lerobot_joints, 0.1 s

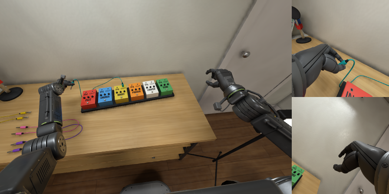R joints -24 63 18 133 -3 -27 66, 502 -331 324, 79 7 -61, 61 6 79, 15, tips 13 20 104, 13 59 105, 5 36 62, -8 34 55, -18 33 50. L joints 42 18 10 53 16 -38 47, 735 405 152, 62 -40 -68, -58 -81 -5, 2, tips 11 -29 104, 14 -50 105, 5 -38 53, -8 -36 47, -18 -35 42. Torso joints 790. Base. Head -6 49. Camera 131 -9 657, 65 -7 -76, -11 -99 0
{"right_j1.pos": -24.2, "right_j2.pos": 62.5, "right_j3.pos": 17.6, "right_j4.pos": 132.8, "right_j5.pos": -2.9, "right_j6.pos": -27.2, "right_j7.pos": 66.1, "right_grip.pos": 19, "right_thumb_x.pos": 12.8, "right_thumb_y.pos": 19.6, "right_thumb_z.pos": 104.2, "right_index_x.pos": 12.9, "right_index_y.pos": 59.1, "right_index_z.pos": 105.2, "right_middle_x.pos": 5.4, "right_middle_y.pos": 36.2, "right_middle_z.pos": 62.0, "right_ring_x.pos": -8.2, "right_ring_y.pos": 33.6, "right_ring_z.pos": 55.4, "right_little_x.pos": -17.9, "right_little_y.pos": 32.8, "right_little_z.pos": 50.1, "left_j1.pos": 41.5, "left_j2.pos": 17.7, "left_j3.pos": 9.6, "left_j4.pos": 53.1, "left_j5.pos": 16.3, "left_j6.pos": -38.3, "left_j7.pos": 47.4, "left_grip.pos": 2, "left_thumb_x.pos": 11.3, "left_thumb_y.pos": -29.5, "left_thumb_z.pos": 104.2, "left_index_x.pos": 13.7, "left_index_y.pos": -49.6, "left_index_z.pos": 105.0, "left_middle_x.pos": 5.2, "left_middle_y.pos": -38.0, "left_middle_z.pos": 52.5, "left_ring_x.pos": -8.2, "left_ring_y.pos": -35.7, "left_ring_z.pos": 47.3, "left_little_x.pos": -18.0, "left_little_y.pos": -35.5, "left_little_z.pos": 42.5, "t1.pos": 789.9, "forward.pos": 0.0, "left.pos": 0.0, "turn_left.pos": 0.0, "pan.pos": -6.4, "tilt.pos": 49.0}

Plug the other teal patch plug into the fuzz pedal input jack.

{"right_j1.pos": -24.3, "right_j2.pos": 62.5, "right_j3.pos": 17.6, "right_j4.pos": 132.8, "right_j5.pos": -2.9, "right_j6.pos": -27.1, "right_j7.pos": 66.1, "right_grip.pos": 19, "right_thumb_x.pos": 12.8, "right_thumb_y.pos": 19.6, "right_thumb_z.pos": 104.2, "right_index_x.pos": 12.8, "right_index_y.pos": 58.9, "right_index_z.pos": 105.1, "right_middle_x.pos": 5.4, "right_middle_y.pos": 35.7, "right_middle_z.pos": 61.9, "right_ring_x.pos": -8.2, "right_ring_y.pos": 33.3, "right_ring_z.pos": 55.6, "right_little_x.pos": -17.7, "right_little_y.pos": 32.8, "right_little_z.pos": 50.2, "left_j1.pos": 37.0, "left_j2.pos": 12.5, "left_j3.pos": 12.4, "left_j4.pos": 59.4, "left_j5.pos": 13.2, "left_j6.pos": -37.1, "left_j7.pos": 53.7, "left_grip.pos": 0, "left_thumb_x.pos": 16.6, "left_thumb_y.pos": -51.7, "left_thumb_z.pos": 95.0, "left_index_x.pos": 17.3, "left_index_y.pos": -27.8, "left_index_z.pos": 95.0, "left_middle_x.pos": 5.2, "left_middle_y.pos": -38.1, "left_middle_z.pos": 52.6, "left_ring_x.pos": -8.3, "left_ring_y.pos": -35.0, "left_ring_z.pos": 48.2, "left_little_x.pos": -17.7, "left_little_y.pos": -35.5, "left_little_z.pos": 42.3, "t1.pos": 790.0, "forward.pos": 0.1, "left.pos": 0.2, "turn_left.pos": 0.0, "pan.pos": -6.5, "tilt.pos": 48.9}
